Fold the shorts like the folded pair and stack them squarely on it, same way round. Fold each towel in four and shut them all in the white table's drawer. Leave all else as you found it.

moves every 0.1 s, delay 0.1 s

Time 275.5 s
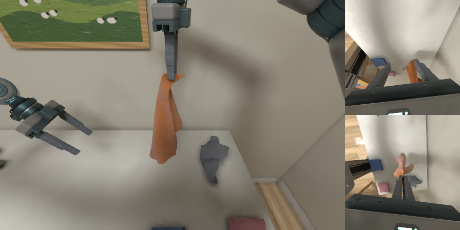C539 R503548349501600500528500596005e580502320 L419608335557582500500500600085e342568260 E500538

hold
hold
hold
hold
hold
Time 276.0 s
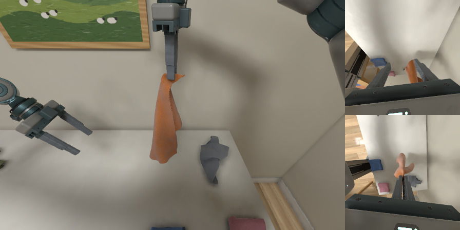C539 R503548349501600500528500596005e580502320 L419608335557582500500500600085e342568260 E500538

hold
hold
hold
hold
hold
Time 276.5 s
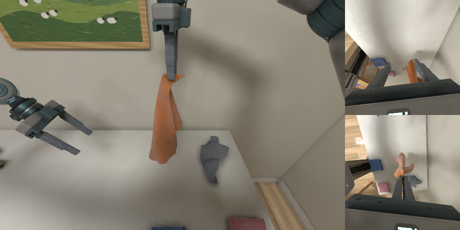C539 R503548349501600500528500596005e580502320 L419608335557582500500500600085e342568260 E500538

hold
hold
hold
hold
hold
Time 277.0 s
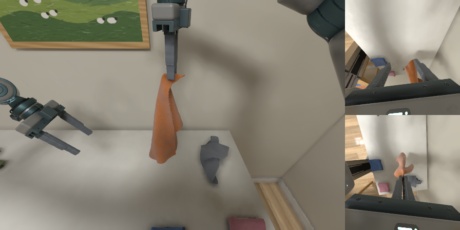C539 R503548349501600500528500596005e580502320 L419608335557582500500500600085e342568260 E500538

hold
hold
hold
hold
hold
